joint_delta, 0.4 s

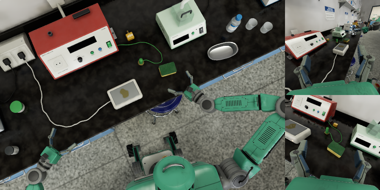R joints 125 53 38 135 -2 42 110, 522 -203 148, 83 43 -36, 47 -88 3, 116. L joints 96 111 80 127 -8 -33 103, 396 414 229, 65 -75 -7, -74 -65 18, 116. Torso joints 225. Base. Camera 265 52 1389, 19 -4 -98, -28 -96 -1

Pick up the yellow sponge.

R446353535401673617555500 L500501500502500500500500 B500500500
